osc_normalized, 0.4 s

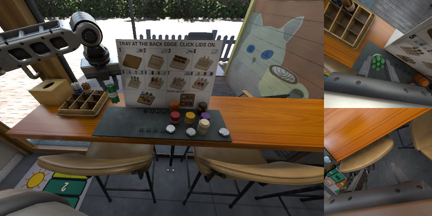R 421 -416 184, 0 0 -100, 0 -100 0, 70. L 443 338 152, 21 14 -97, 56 -83 0, 36. Base. Head 17 43. Camera 119 24 412, 70 22 -68, 29 -96 0

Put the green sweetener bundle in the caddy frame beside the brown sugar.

[0.000, 0.000, 0.000, 0.000, 0.000, 0.000, -0.28, 0.220, 0.634, -0.077, -0.001, -0.002, 0.430, 1.00, 0.000, 0.000, 0.000, 0.000, 0.000]
